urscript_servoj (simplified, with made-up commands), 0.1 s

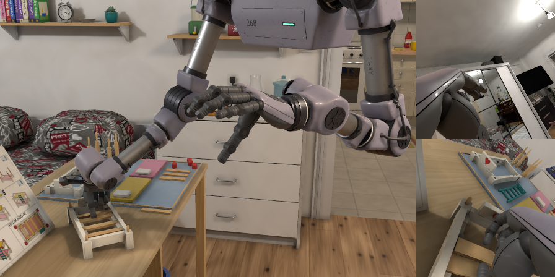R joints 13 9 47 -20 -77 122, 373 -450 44, 1 9 -100, -47 -88 -9, 16, tips 15 25 108, 23 68 110, 5 44 74, -11 40 66, -27 37 60. L joints -17 7 136 22 -26 -4, 476 232 478, 80 -27 -54, -56 -1 -83, 96, tips 15 12 123, 26 -105 124, 5 -106 125, -16 -106 122, -40 -102 103. Torso joints 659. Base. Camera 938 779 679, -62 -73 -28, -76 64 0
right: servoj([0.2235, 0.1564, 0.8290, -0.3494, -1.3421, 2.1238])
right: rq_move(214)
right: set_thumb([0.015, 0.025, 0.108])
right: set_index([0.023, 0.068, 0.110])
right: set_middle([0.005, 0.044, 0.074])
right: set_ring([-0.011, 0.040, 0.066])
right: set_little([-0.027, 0.037, 0.060])
left: servoj([-0.2997, 0.1139, 2.3823, 0.3920, -0.4554, -0.0678])
left: rq_move(0)
left: set_thumb([0.015, 0.012, 0.123])
left: set_index([0.026, -0.105, 0.124])
left: set_middle([0.005, -0.106, 0.125])
left: set_ring([-0.016, -0.106, 0.122])
left: set_little([-0.040, -0.102, 0.103])
set_torso([0.659])
set_base([0.000, 0.000, 0.0000])

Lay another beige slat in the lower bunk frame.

right: servoj([0.1803, 0.1675, 0.9699, -0.3304, -1.4343, 2.0893])
right: rq_move(213)
right: set_thumb([0.015, 0.025, 0.109])
right: set_index([0.022, 0.068, 0.110])
right: set_middle([0.005, 0.043, 0.073])
right: set_ring([-0.012, 0.040, 0.066])
right: set_little([-0.027, 0.037, 0.059])
left: servoj([-0.2996, 0.1146, 2.3821, 0.3913, -0.4555, -0.0659])
set_base([0.000, 0.000, -0.0004])
